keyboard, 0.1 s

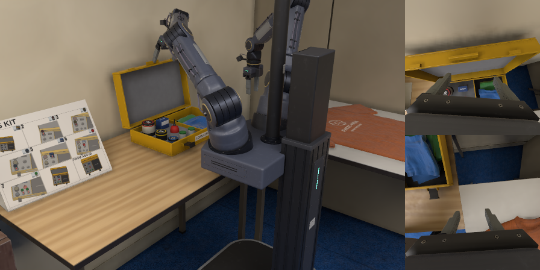R 246 587 1996, 0 100 0, 63 0 78, 58. L -178 429 1969, -35 88 33, 77 8 63, 100. Base. Camera 778, 0 38 92, 100 0 0

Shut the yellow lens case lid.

L> a10 r8 w3 i2 q3
